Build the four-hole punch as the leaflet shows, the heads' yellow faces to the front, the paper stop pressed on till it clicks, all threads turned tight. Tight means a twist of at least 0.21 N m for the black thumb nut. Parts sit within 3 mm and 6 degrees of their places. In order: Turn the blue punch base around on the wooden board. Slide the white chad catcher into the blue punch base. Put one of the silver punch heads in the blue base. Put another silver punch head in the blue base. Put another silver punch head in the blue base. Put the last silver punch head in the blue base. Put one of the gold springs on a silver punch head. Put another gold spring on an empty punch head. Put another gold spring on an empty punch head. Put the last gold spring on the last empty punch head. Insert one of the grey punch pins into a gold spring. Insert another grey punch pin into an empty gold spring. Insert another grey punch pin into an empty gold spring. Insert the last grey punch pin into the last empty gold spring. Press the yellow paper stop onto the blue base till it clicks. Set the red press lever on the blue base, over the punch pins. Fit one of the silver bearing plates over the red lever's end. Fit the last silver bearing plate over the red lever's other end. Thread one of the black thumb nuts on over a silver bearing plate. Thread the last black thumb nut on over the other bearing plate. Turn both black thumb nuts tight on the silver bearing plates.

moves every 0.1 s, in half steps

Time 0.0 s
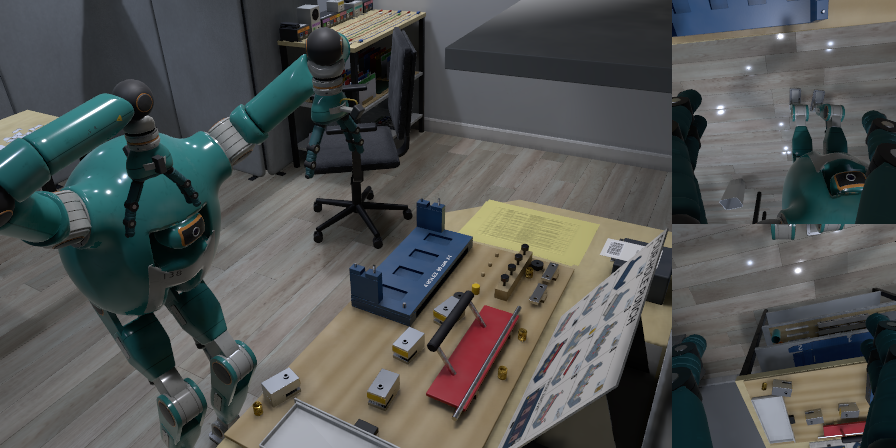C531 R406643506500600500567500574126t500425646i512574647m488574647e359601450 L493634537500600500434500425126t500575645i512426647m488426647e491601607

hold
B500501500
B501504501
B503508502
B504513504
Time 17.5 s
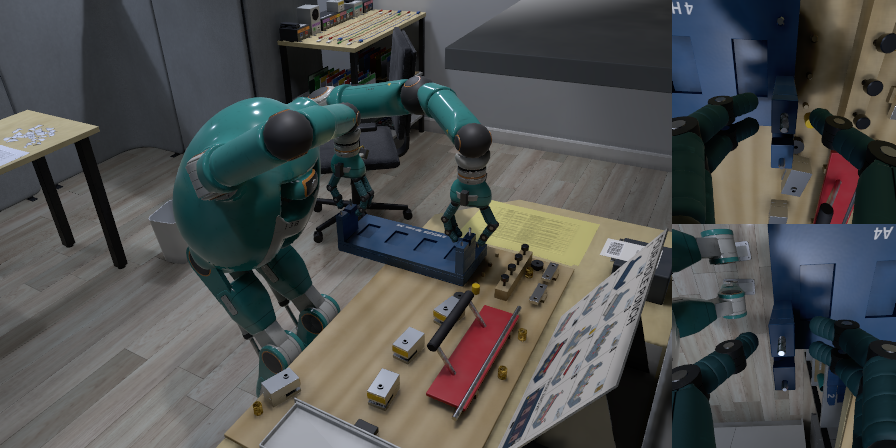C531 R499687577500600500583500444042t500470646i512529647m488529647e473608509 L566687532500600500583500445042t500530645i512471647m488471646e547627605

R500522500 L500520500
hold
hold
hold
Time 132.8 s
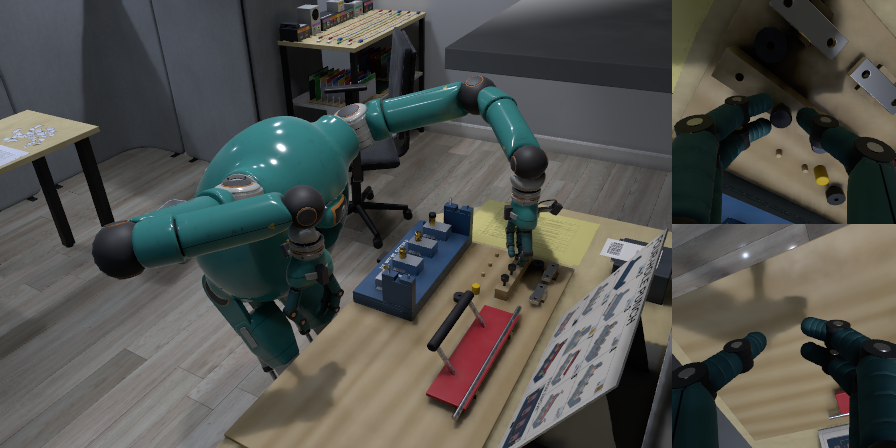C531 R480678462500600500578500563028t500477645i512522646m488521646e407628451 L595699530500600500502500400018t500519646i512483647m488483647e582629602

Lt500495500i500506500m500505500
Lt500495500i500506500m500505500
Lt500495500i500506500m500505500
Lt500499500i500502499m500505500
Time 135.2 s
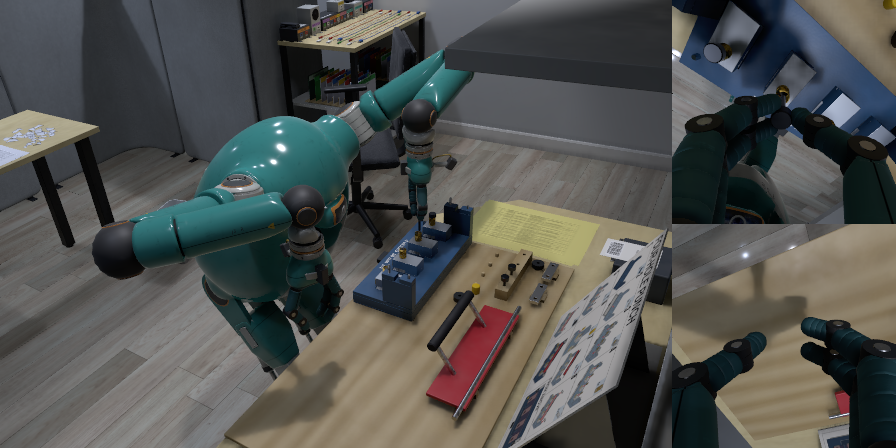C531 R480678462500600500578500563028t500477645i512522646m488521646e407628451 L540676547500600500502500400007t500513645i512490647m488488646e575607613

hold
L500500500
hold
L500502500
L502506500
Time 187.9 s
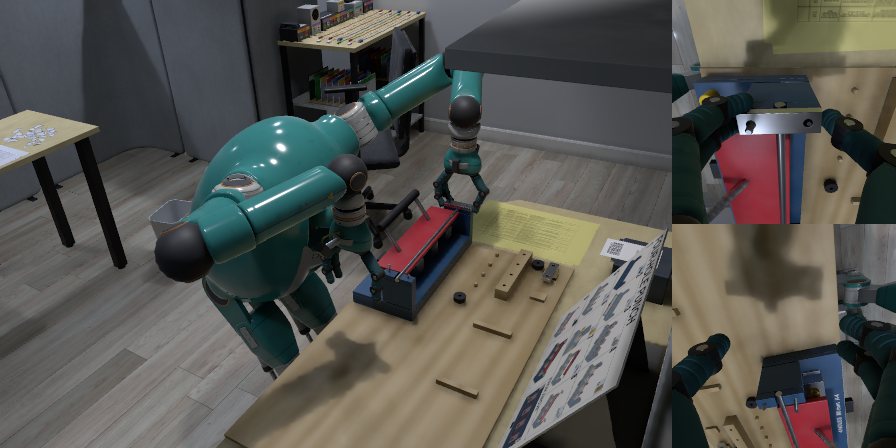C531 R497674478501600501430500572090t500446645i512552647m488553647e431627444 L568683566500600500580500440061t500539645i512467646m488455646e577618640

R439500408500540502500 L502446496500504500500t500510500i500484500m500491500
R439500410498540500500 L515442485500516500500m500495500
R440500414498540500500 L534458471500532498500t500506500i500490500m500499500
R451500427500534502500 L553484452500552498500m500503500
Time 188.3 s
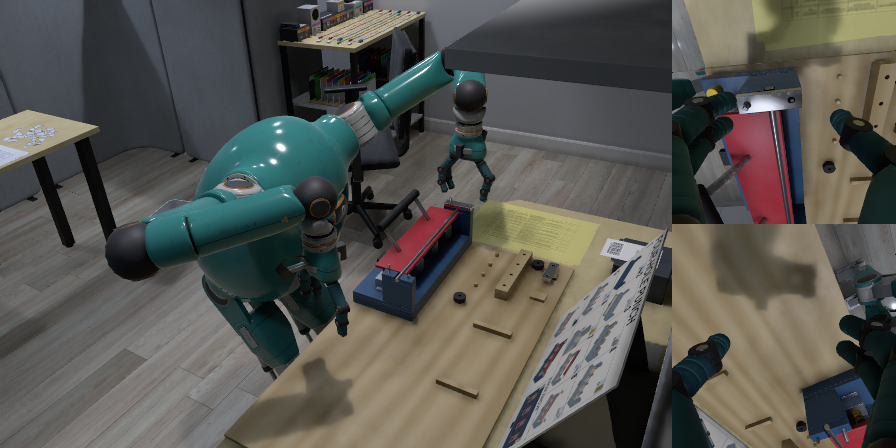C531 R485674459501600501454500589090t500446645i512552647m488553647e411627449 L571673563500600500573500431080t500548645i512453646m488449647e576616637

R464500444500524502500 L568508439500566500500
R482500469498514500500 L577524430500572500500e519516432
R495500490 L579528430500574500500
L575530430498576498500m500501500
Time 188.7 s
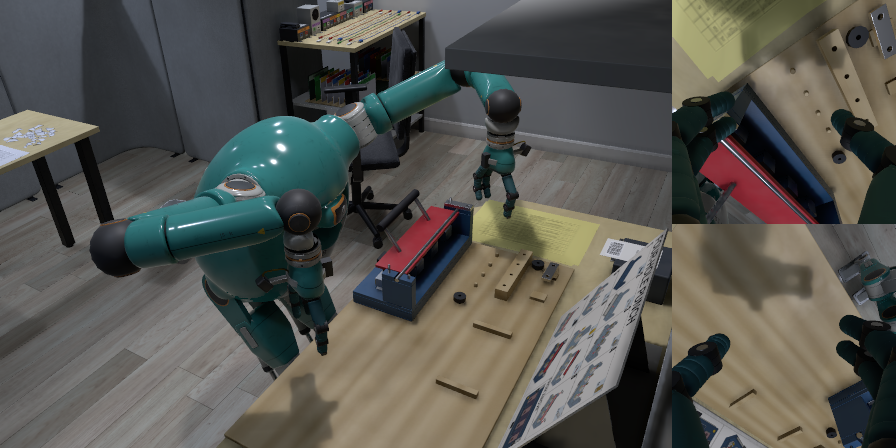C531 R480674451500600500466500594090t500446645i512553647m488553647e406627452 L587676549499600501530501405079t500548645i512453646m488452647e580619623

L575532430498576498500
L577536432500576498500
L575542432500574498500
L571554435498570498500
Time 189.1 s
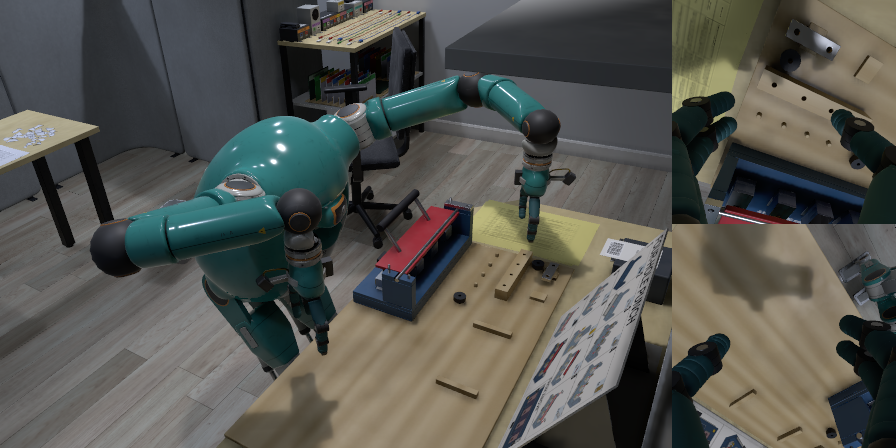C531 R480674451500600500466500594090t500446645i512553647m488553647e406627452 L603684535499600501475501403079t500548645i512453646m488452647e583627606

L564566441498562498500
L545568461498544498500
L524558478498524496500
L509534491498510496500
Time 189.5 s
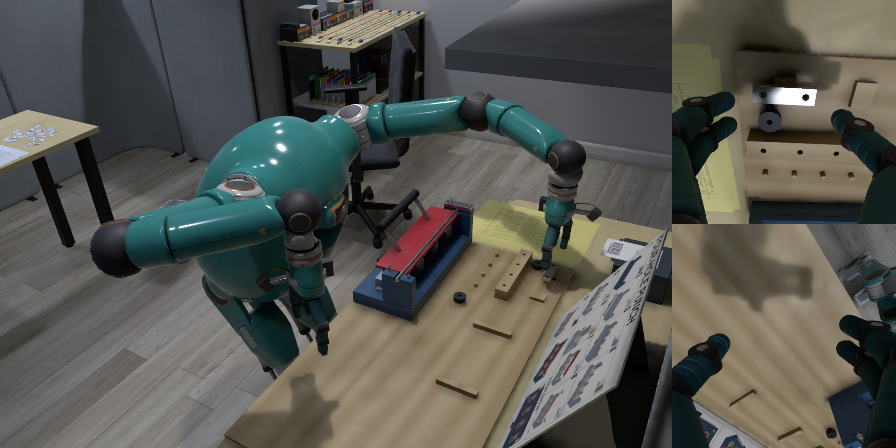C531 R480674451500600500465500594090t500446645i512553647m488553647e406627451 L612698526499600500445500417079t500548645i512453646m488452647e582637594

hold
L500500500500500500500
L500500500
hold
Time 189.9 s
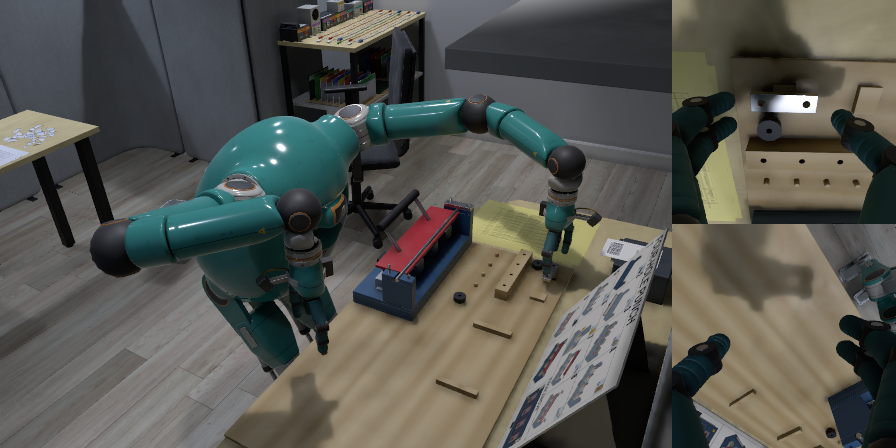C531 R480674451500600500465500594090t500446645i512553647m488553647e406627452 L613699526500600500443500418079t500548645i512453646m488452647e582638594

L500504500i500501500e498494502
L500520500t500496500i500505500m500504500
L500534502t500498500i500502500m500502500
L500542500t500494500i500505500m500505500
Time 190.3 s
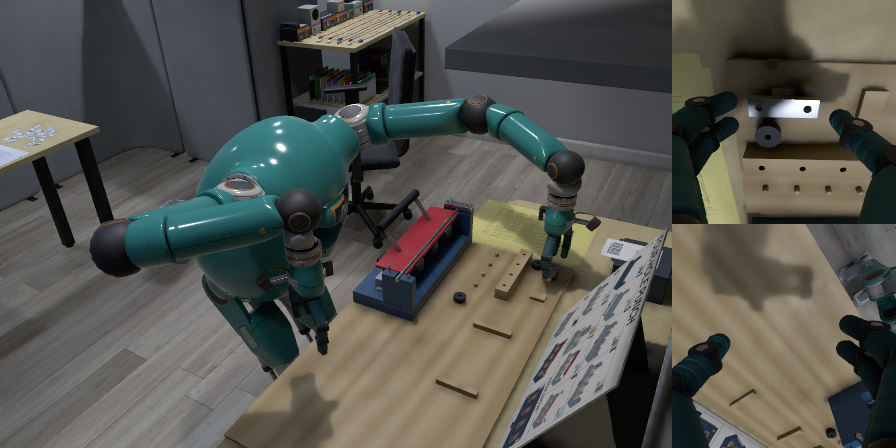C531 R480674451500600500465500594090t500446645i512553647m488553647e406627452 L612703526500600500443500418074t500546645i512455646m488454647e582639594

L500536500t500501500i500499500m500501500
L500520500t500501500m500499500
Lm500499500
Lm500499500
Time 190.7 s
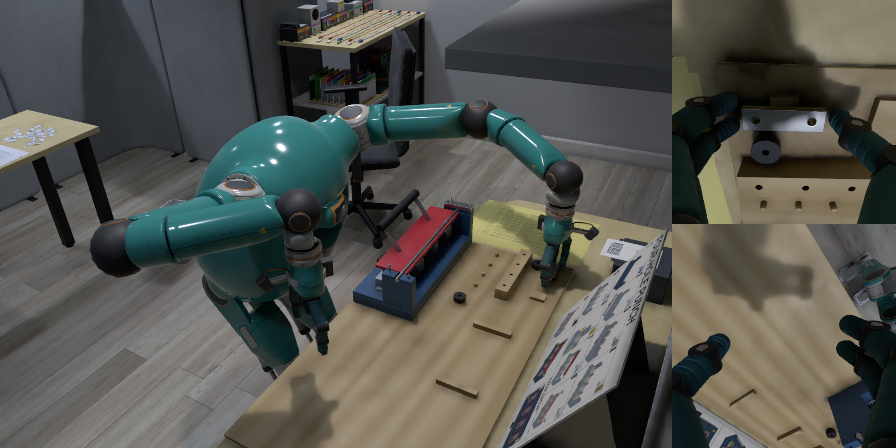C531 R480674451500600500465500594090t500446645i512553647m488553647e406627452 L613708526500600500443500418074t500546645i512455646m488455647e583641594

hold
Lt500496500i500505500m500504500
Lt500495500m500505500
Lt500495500i500506500m500505500
Lt500495500i500505500m500505500
Lt500495500i500505500m500505500
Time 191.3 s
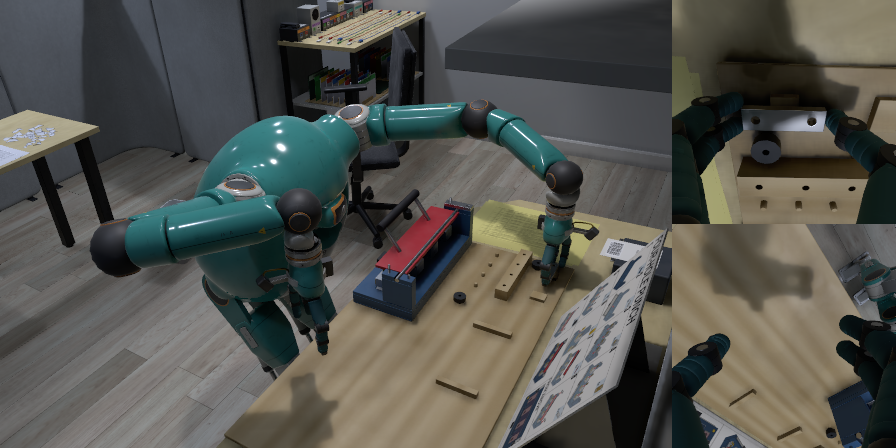C531 R480674451500600500465500594090t500446645i512553647m488553647e406627452 L613708526500600500443500417065t500542645i512460646m488459647e583641594

Lt500497500i500502500m500502500
Lt500491499i500507500m500507499
Lt500484498i500511499m500512499
L500496500t500481497i500513499m500514498
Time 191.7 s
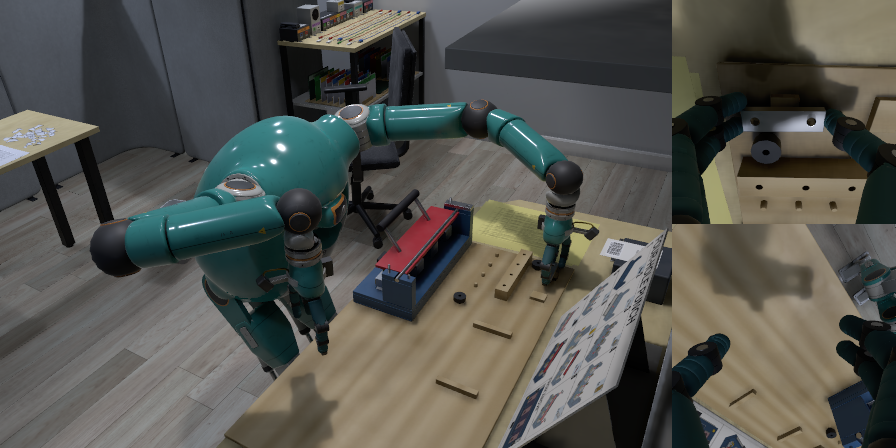C531 R480674451500600500465500594090t500446645i512553647m488553647e406627452 L613708526500600500443500417061t500540645i512464646m488460647e583641594

L498470500t500481496i500512498m500518497
L496440498500502500500t500481496i500507499m500522496
L486416495500508500500t500485497i500501500m500518498
L471408492500516500500t500488498i500496501m500516498
